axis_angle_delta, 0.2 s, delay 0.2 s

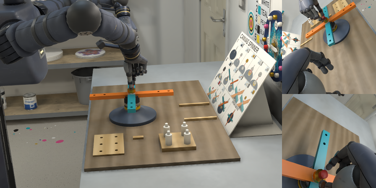R 449 -55 996, -1 -1 -100, 25 97 -1, 13, tips 16 26 124, 15 66 126, 7 44 68, -10 42 61, -22 40 55. L 431 271 1040, 0 1 -100, -19 98 1, 44, tips 15 -17 125, 23 -76 125, 6 -76 125, -10 -40 66, -22 -39 60. Base. Camera 409 -1687 1569, 4 93 -35, 100 -6 -4

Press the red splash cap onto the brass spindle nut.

right position: -0.1 0.0 0.9; rotation: -0.22 -0.97 0.02 0.5; gripper: 1.2; thumb: -0.1 0.2 0.0; index: 0.0 0.0 -0.1; middle: 0.0 0.1 0.4; ring: 0.0 -0.2 0.4; little: 0.0 0.0 0.3
left position: 0.0 0.0 0.0; gripper: 4.5; thumb: 0.0 0.0 0.0; index: 0.0 0.0 0.0; ring: 0.0 0.0 0.0
base: 0.0 0.0 0.0
